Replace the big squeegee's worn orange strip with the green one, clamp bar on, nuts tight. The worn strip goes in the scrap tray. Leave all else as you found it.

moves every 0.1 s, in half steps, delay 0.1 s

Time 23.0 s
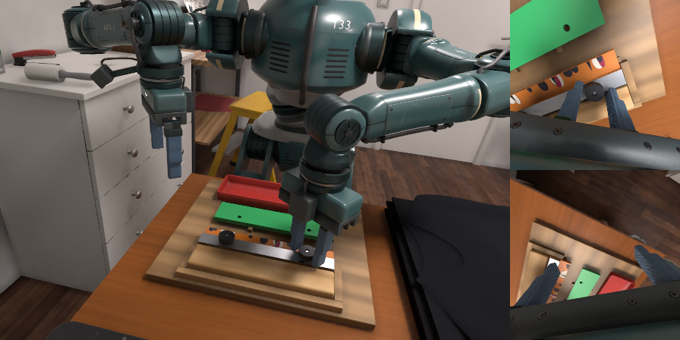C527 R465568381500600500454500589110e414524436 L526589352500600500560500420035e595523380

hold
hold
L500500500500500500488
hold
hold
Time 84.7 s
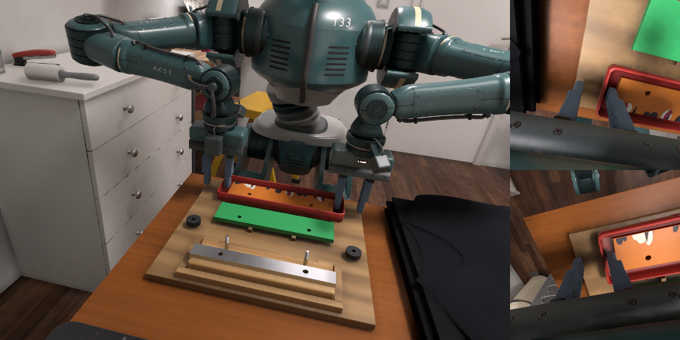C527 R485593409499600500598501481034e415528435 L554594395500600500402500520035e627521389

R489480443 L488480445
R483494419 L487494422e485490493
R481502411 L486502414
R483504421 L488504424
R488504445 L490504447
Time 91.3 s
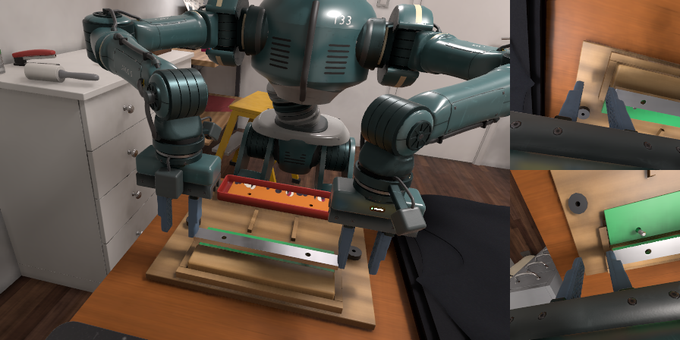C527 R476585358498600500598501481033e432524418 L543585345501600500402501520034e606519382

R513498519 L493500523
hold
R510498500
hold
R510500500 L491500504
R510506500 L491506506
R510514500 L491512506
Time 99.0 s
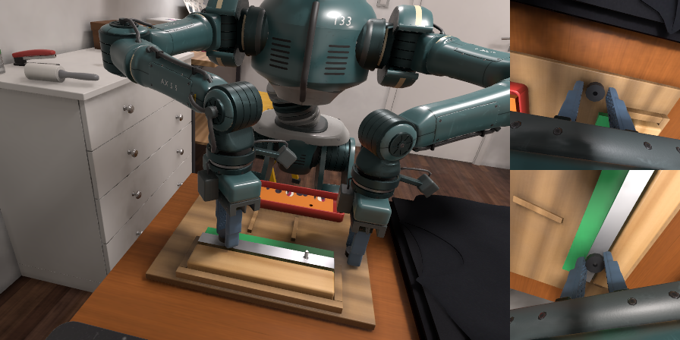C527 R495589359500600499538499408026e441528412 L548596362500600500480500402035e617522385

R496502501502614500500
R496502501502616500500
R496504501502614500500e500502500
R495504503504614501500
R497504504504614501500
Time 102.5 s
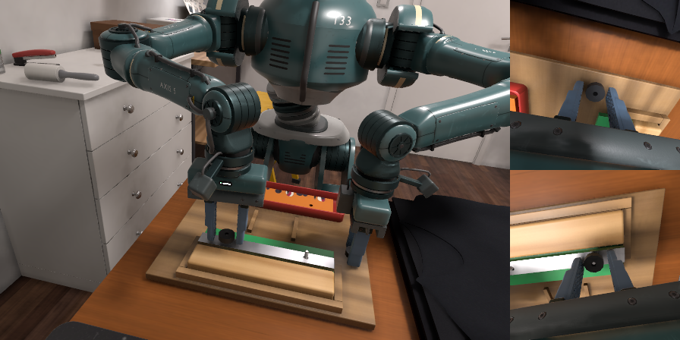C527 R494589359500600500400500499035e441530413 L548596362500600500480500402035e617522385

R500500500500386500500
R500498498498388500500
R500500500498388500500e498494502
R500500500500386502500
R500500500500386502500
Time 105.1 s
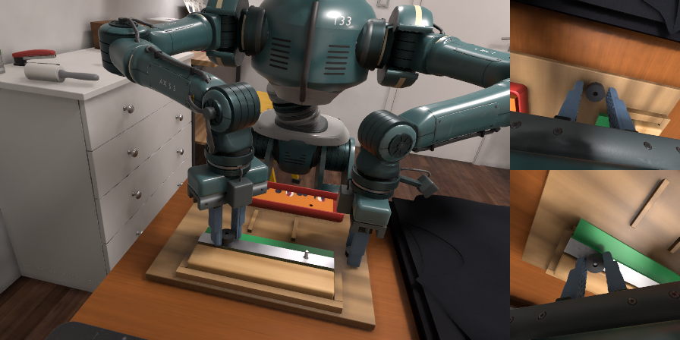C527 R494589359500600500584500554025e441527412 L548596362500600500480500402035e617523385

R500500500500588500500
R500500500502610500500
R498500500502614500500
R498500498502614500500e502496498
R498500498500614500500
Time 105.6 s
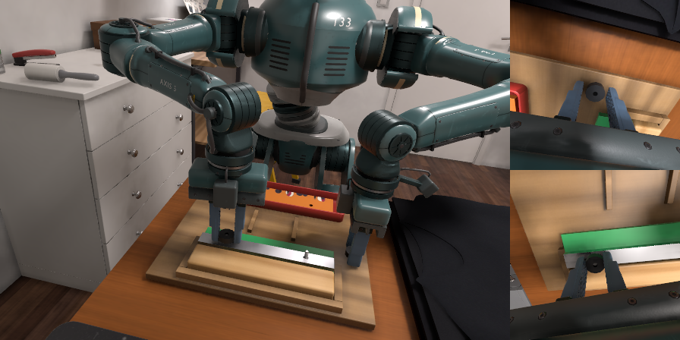C527 R494589359500600500599500485025e441527412 L548596362500600500480500402035e617523385

R498500500500616500500
R498500500500614500500
R496500499502614500500
R496500501502614500500e500500500
R496500501502614500500
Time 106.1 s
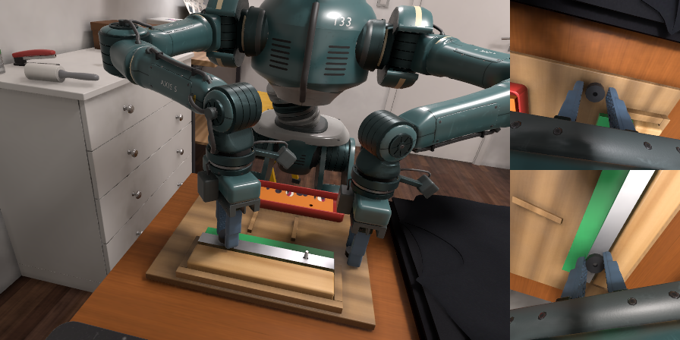C527 R495589359500600500537499407025e441528412 L548596362500600500480500402035e617523385

R496500501502614500500
R496500501502616500500e500502500
R495500503502614500500
R495500503504614501500
R495500503504614501500e500498500
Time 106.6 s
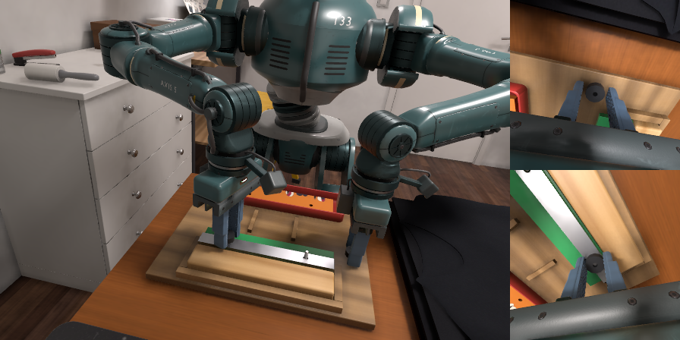C527 R495589358500600499440499420025e441529413 L548596362500600500480500402035e617523385

R497500504502614500500
R497500504502614500500
R497500504502616500500
R498500502502614500500e502502498
R498500502502612500500
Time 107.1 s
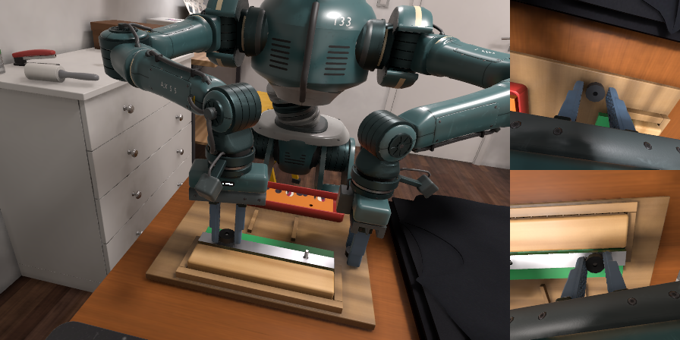C527 R494589358500600499401500511025e441530413 L548596362500600500479500402035e617523385

R498500502502614498500
R500500502502614498500e500504500
R500500502502614500500
R500500500502614500500
R500500500502614500500
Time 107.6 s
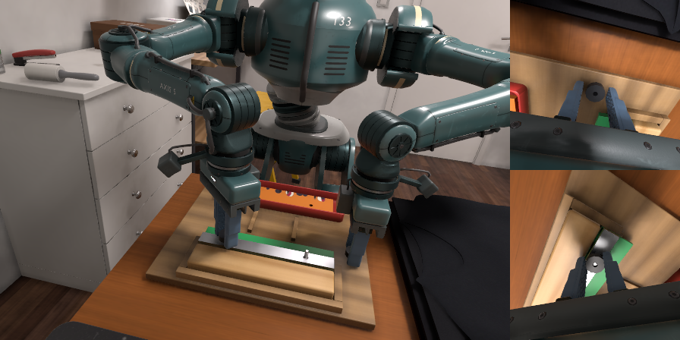C527 R494589359500600500457500590025e441530413 L548596362500600500480500402035e617523385

R500500500500614500500e500502500
R500500500500606500500
R500500500500568500500
R500500498500526500500
hold
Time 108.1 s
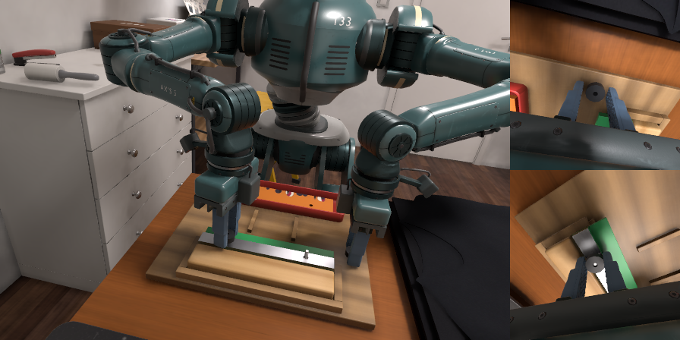C527 R494589359500600500545500589025e441532413 L548596362500600500480500402035e617523385

hold
R500500500500454500510
R500500500500408500500e500490498
R500500500500388500500
R500500500500386500500
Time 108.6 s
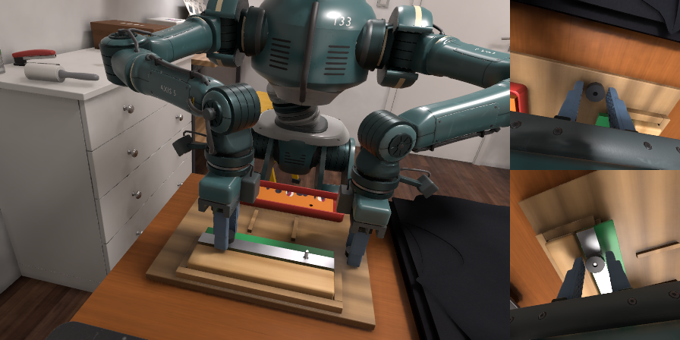C527 R494590359500600500517500599035e441531413 L548596362500600500480500402035e617523385

R500500502500386500500
R500500502498386500500e498492500
R500500500498386500500
R500500500500386500500
R500500500500386500500
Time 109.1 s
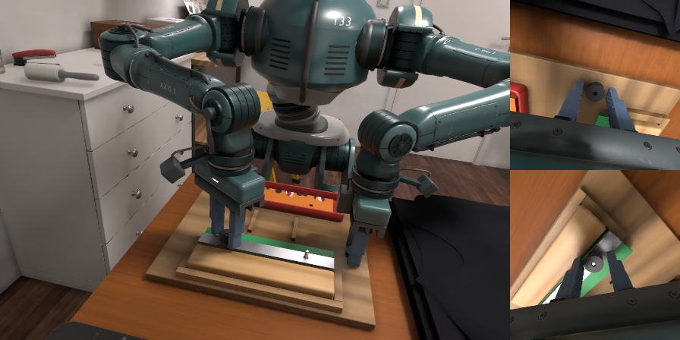C527 R494589359500600500424500566035e441530413 L548596362500600500480500402035e617523385

R500500500500388500500e500494500
R500500500500388500500
R500500500498386500500
R500500500498386500500e500496498
R500500500500386500500
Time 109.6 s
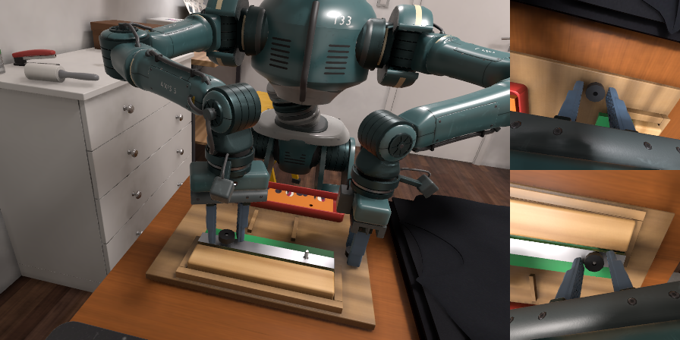C527 R494589359500600500405500470035e441529413 L548596362500600500480500402035e617522385

R500498500500386500500
R500498500498386500500e500492498
R500500500498384500500
R500500500498386502500
R500500500500386500500
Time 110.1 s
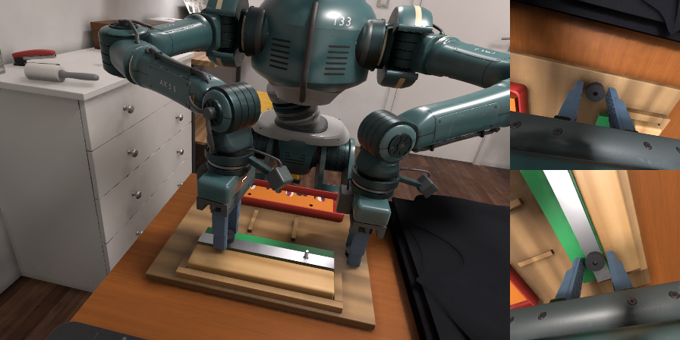C527 R494589359500600500467500406035e441528413 L548596362500600500479500402035e617523385

R500500500500386500500e500496500
R500500500500388500500
R500500500498386500500
R500500500498386500500e500492498
R500500500498386500500
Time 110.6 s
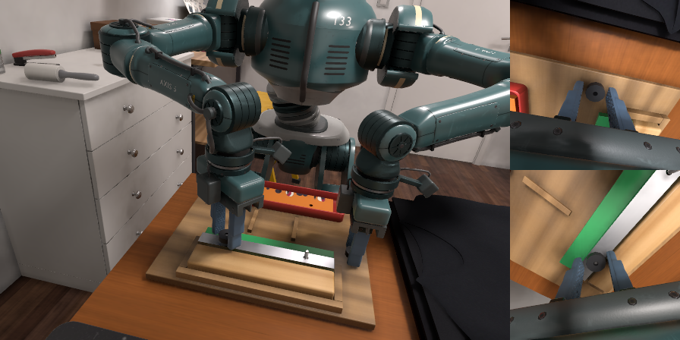C527 R494589359500600500572500430035e441528412 L548596362500600500480500402035e617523385

R500498498498388500500
R500500500500388500500
R500500500500386500500e502496498
R500500500498394500500
R500498500498432500500
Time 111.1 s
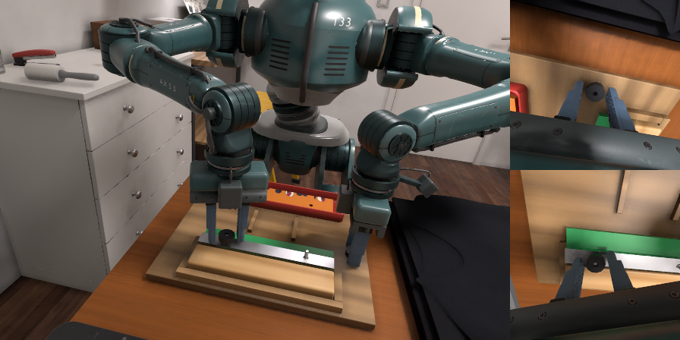C527 R494589359500600500597500526035e441527412 L548596362500600500480500402035e617523385

hold
R500500500500496500500
hold
R500500500500500500488
hold
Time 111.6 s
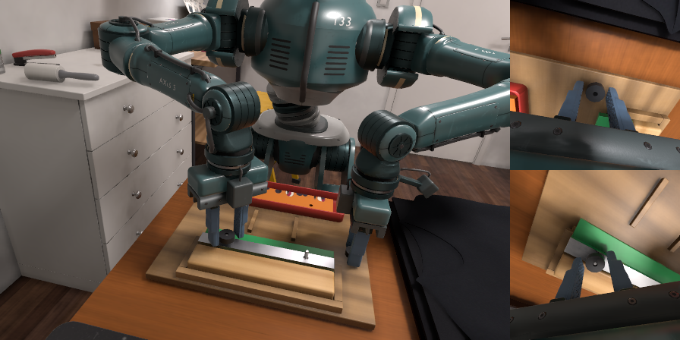C527 R494589359500600500585500553034e441527412 L548596362500600500480500402035e617523385

hold
hold
R500500500500508500500
R500500500500546500496
R500500500502588500500e502498498
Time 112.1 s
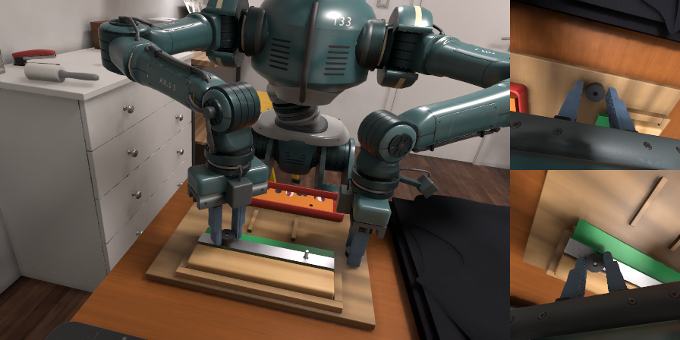C527 R494589359500600500587500549026e441527412 L548596362500600500480500402035e617523385

R500500500502610500500
R498500500502612500500
R498500500500612500500
R498500500500614500500e498498502
R498500500500614500500
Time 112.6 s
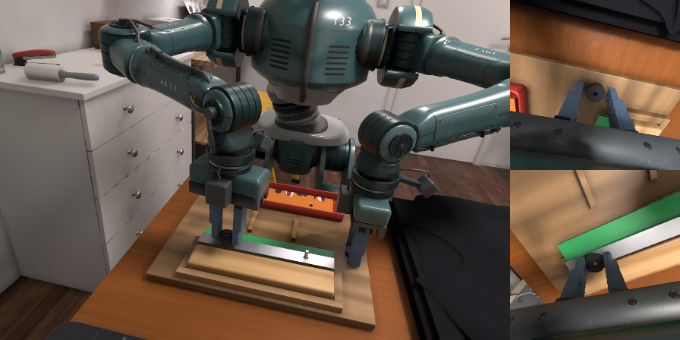C527 R495589359500600500589500455025e441527412 L548596362500600500480500402035e617523385

R498502500502614500500
R496502499502614500500
R496502501502614500500e498500502
R498500502502614500500
R498502502502614500500
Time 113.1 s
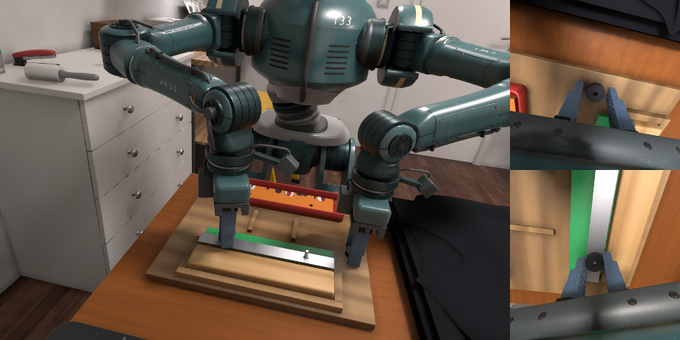C527 R494589358500600499508499400025e441528412 L548596362500600500480500402035e617523385

R498502502502614500500e500502500
R498502502502614500500
R498502502502614500500
R498502502502614500500
R498502502502614500500e500500500
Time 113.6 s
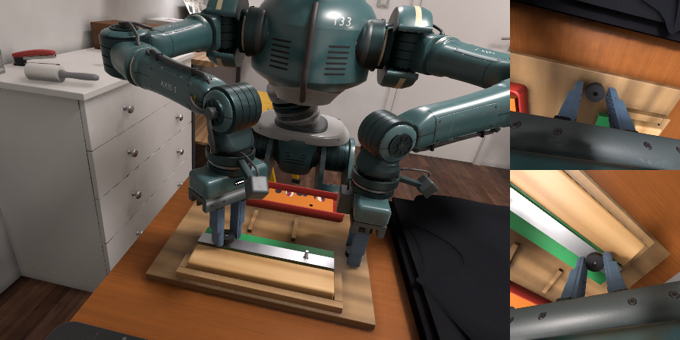C527 R494589359500600500418500443024e441529412 L548596362500600500480500402035e617523385

R498502502502612500500
R498502502502614500500
R498502502502612498500
R498502502502614498500e500502500
R498502502502614500500
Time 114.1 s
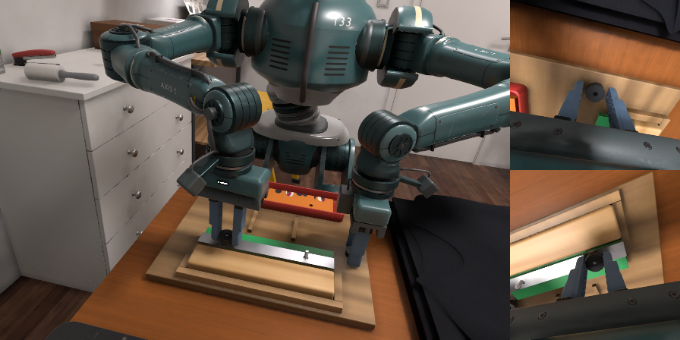C527 R494589359500600500408500540025e441530413 L548596362500600500480500402035e617523385

R498502502502614500500
R498502502502614500500
R498502502502614500500e500502500
R498502502502614500500
R498502502502614500500
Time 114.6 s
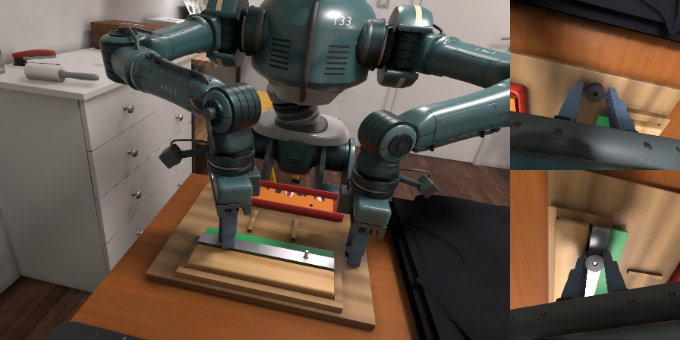C527 R495589359500600500487500599024e441531413 L548596362500600500480500402035e617523385

R498502502502606500500
R498502502502568500500e500500500
hold
hold
R498502502502500500500
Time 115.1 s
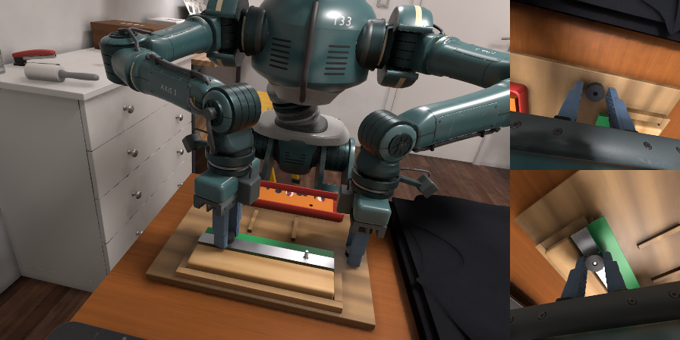C527 R495589358500600500546500589024e441532413 L548596362500600500480500402035e617523385

hold
R498502502502492500510
R498502502500454500500
R500500500500414500500
R502498500500392500500
R502498500500388500500e503490496
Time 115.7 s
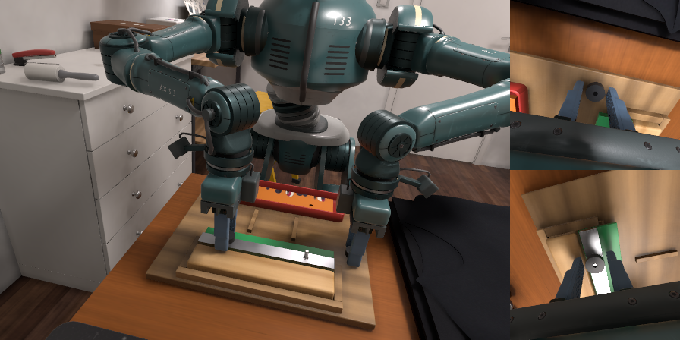C527 R494590359500600500508500600034e441532413 L548596362500600500479500402035e617523385

R500500500498388500500
R500500500498388500500
R500500500500390500500
R500500500500390500500e503488496
R500500500500388500500
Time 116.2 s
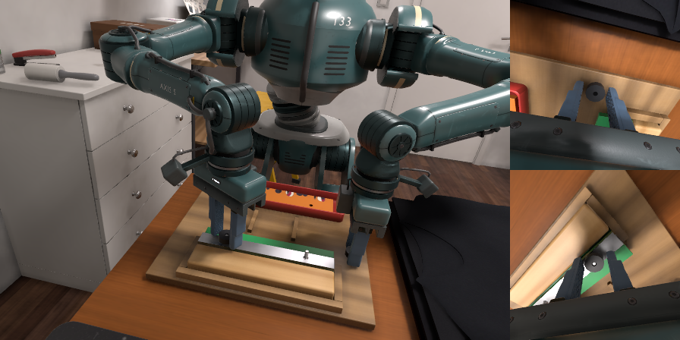C527 R494589359500600500420500560034e441531413 L548596362500600500479500402035e617523385

R500500500498388500500
R500500500498388500500
R500500500500390500500
R500500500500390502500e500492500
R500500500498388500500
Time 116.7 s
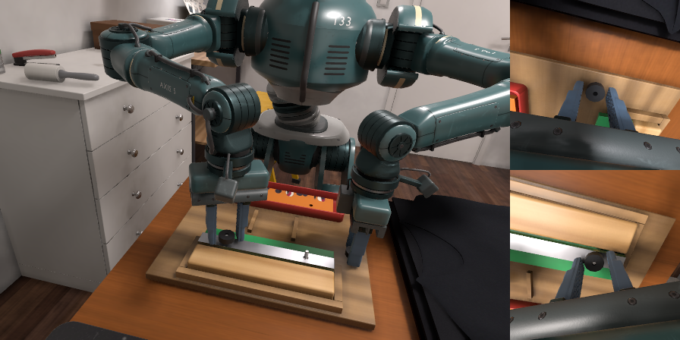C527 R494589359500600500407500464034e441529413 L548596362500600500480500402035e617523385

R500500500498390500500
R500500500500390500500
R500500500500388502500e500492500
R500500500500390500500
R500500500500390500500
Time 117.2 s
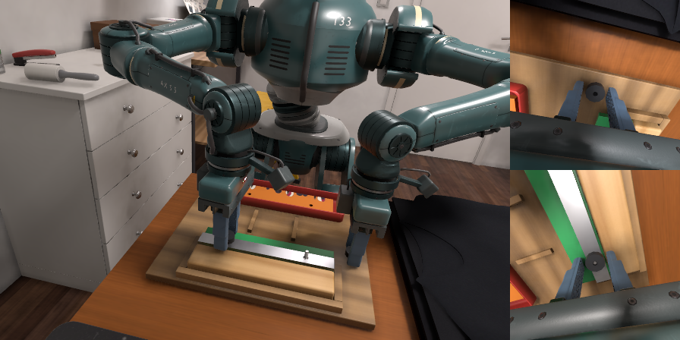C527 R494589359500600500480500402034e441528412 L548596362500600500480500402035e617523385

R500500500498388500500e500494498
R500500500498388500500
R500500500498390500500
R500500500500388500500
R500500500500388500500e500492500
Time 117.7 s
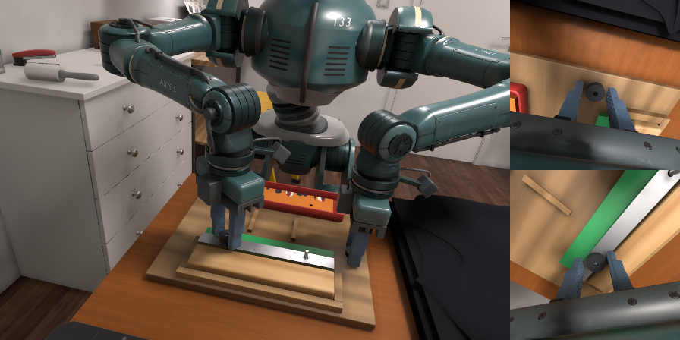C527 R494590359500600500572500431034e441527412 L548596362500600500479500402035e617523385

R500500500498388500500
R500500500498396500500
R500500500500434500500
hold
R500500500500496500500
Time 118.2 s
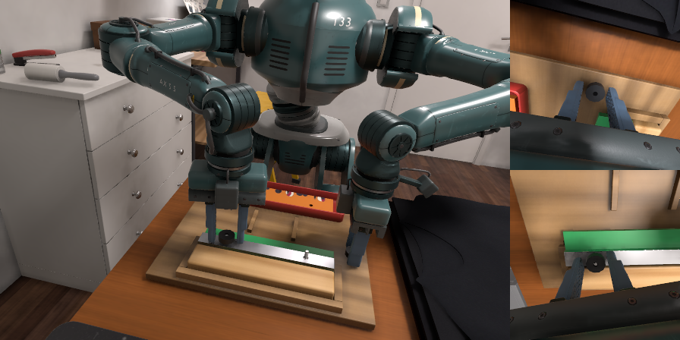C527 R494589359500600500600500504034e441527412 L548596362500600500480500402035e617523385

hold
R500500500500500500488
R500500500
hold
hold
R498500500500508500500
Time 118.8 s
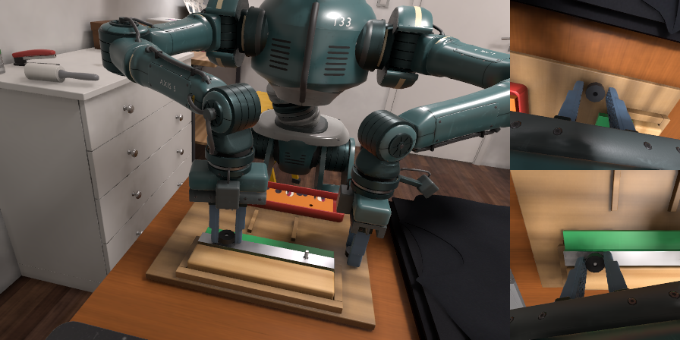C527 R494590359500600500600500505026e441527412 L548596362500600500480500402035e617523385

R498500500500546500500
R498500500500586500500
R498500500502606500500e500496500
R498500500502612500500
R498500500502612500500
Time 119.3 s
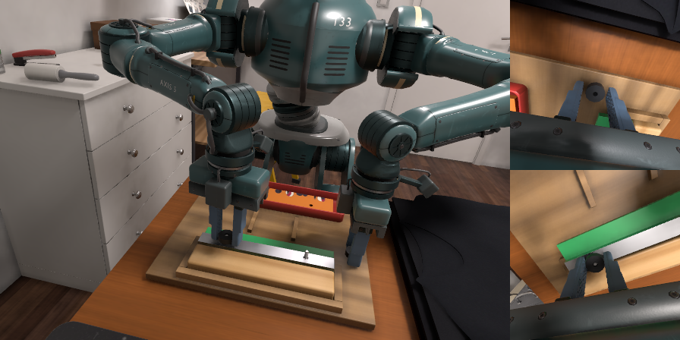C527 R495590359501600500590499456026e441527412 L548596362500600500480500402035e617523385

R498500500502614502500
R498500500502612502500
R498500502502612500500e500498500
R498500502502612500500
R498500502502612500500
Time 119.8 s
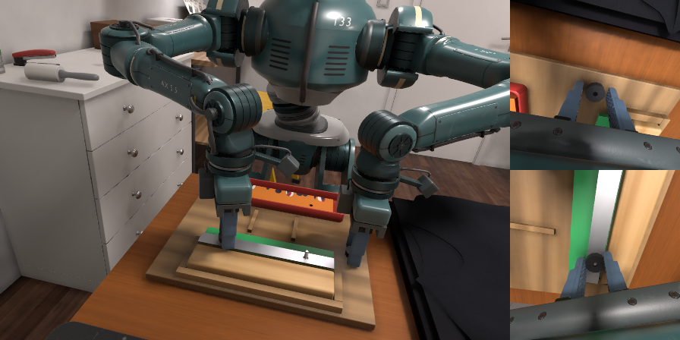C527 R495590359500600500510500401026e441528412 L548596362500600500480500402035e617523385

R498500502502612500500
R498500502502612500500e500500500
R498502502502610500500
R498502502502610500500
R497502504502612500500e500502500
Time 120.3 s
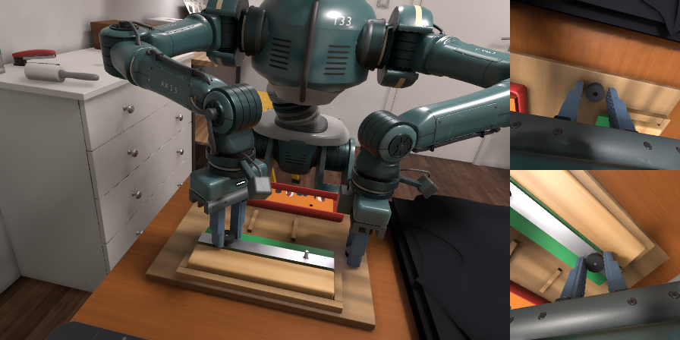C527 R495590358500600499427500431026e441529412 L548596362500600500480500402035e617523385

R497502504502612498500
R497502504502610498500
R497502504502612500500
R498502502502612500500e500502500
R500502502502612500500
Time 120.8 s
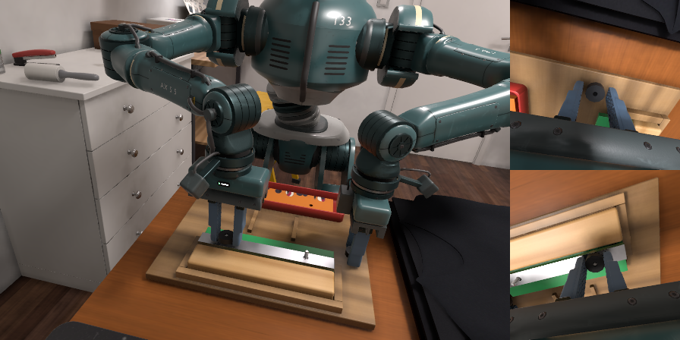C527 R494590358500600500406500534026e441530413 L548596362500600500480500402035e617523385

R500502502502612500500
R500502502502612500500e500506502
R500502502502610500500
R500502502502612500500e497502504
R500502502502612498500
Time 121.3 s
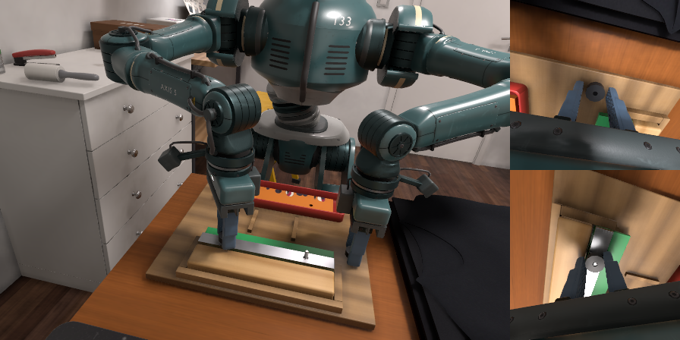C527 R494590358500600500479500598026e441531413 L548596362500600500480500402035e617523385

R500502502502604498500
R500502502502566500500
R500502500500526500500
hold
R500502500500500500500
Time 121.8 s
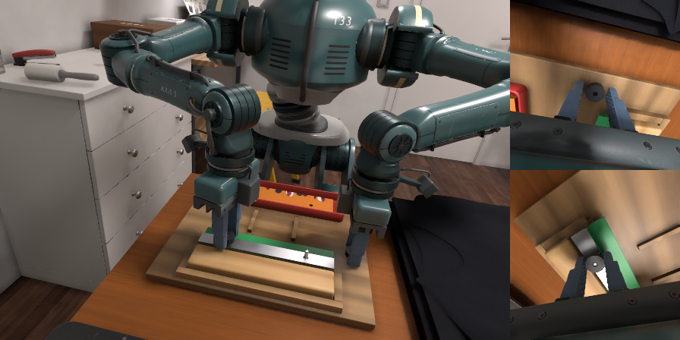C527 R494590359500600500547500589026e441532413 L548596362500600500480500402035e617523385

R500502500500492500510
R500500500500456500509e500492498
R500500500500414500500
R500498500500392500500
R500500500500390500500
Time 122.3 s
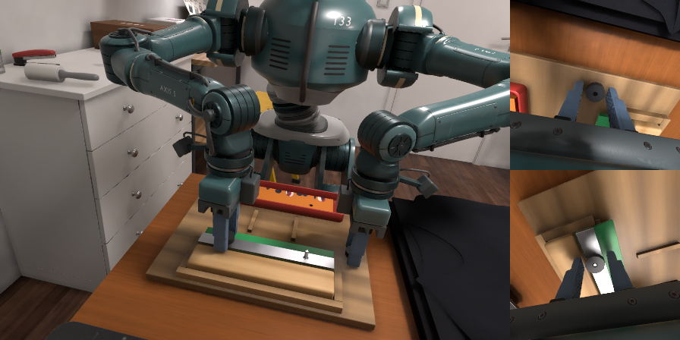C527 R494590359500600500518500598035e441531413 L548596362500600500479500402035e617523385

R500500500498390500500e498490500
R500500500498388500500
R500498500498388500500
R500500498500388500500
R500500498500390500500e500492500
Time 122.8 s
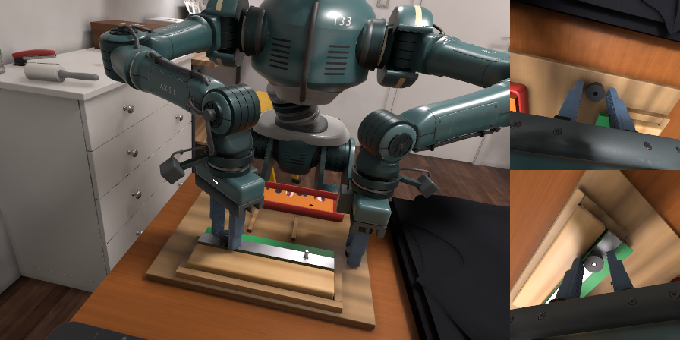C527 R494590359500600500426500568035e441530413 L548596362500600500479500402035e617523385

R502500500500390500500
R502498500498390500500
R500500500498388500500
R498500500500388502500e500494500
R500500500500390502500
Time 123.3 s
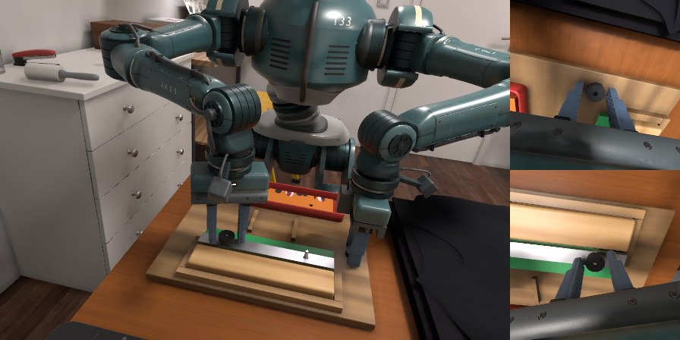C527 R494590359500600500404500473035e441530413 L548596362500600500480500402035e617523385

R502498500500390500500
R500500500500388500500e498494502
R500500500498388500500
R500500498498390500500
R500500500500390500500e500494500
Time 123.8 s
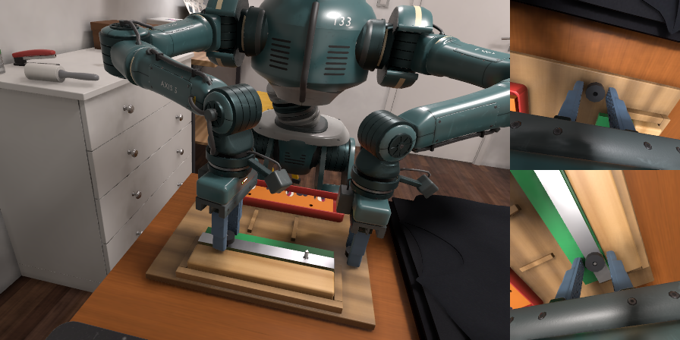C527 R494590359500600500461500408035e441528412 L548596362500600500480500402035e617523385

R500500500500388500500
R500500500498388500500
R500500500498390500500
R500500500500390500500e500496500
R500500500500390500500
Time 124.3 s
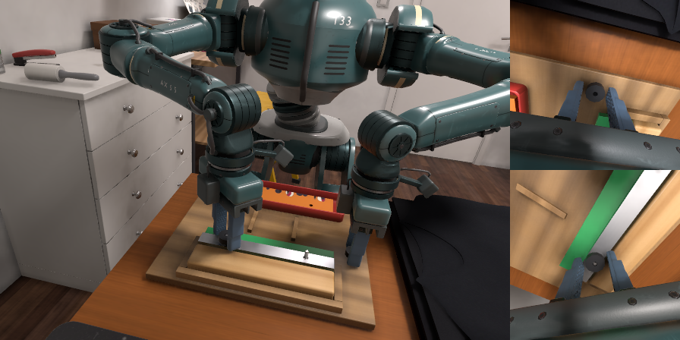C527 R494590358500600500565500424035e441528412 L548596362500600500480500402035e617523385

R502500498498388500500
R500498498498396500500e500496500
R500500500500432500500
hold
R500500500500496500500
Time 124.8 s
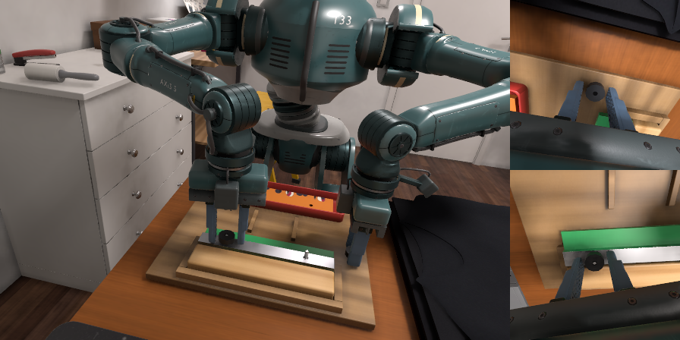C527 R495589358500600500600500502035e442527412 L548596362500600500480500402035e617522385

hold
R500500500500500500481
hold
hold
hold
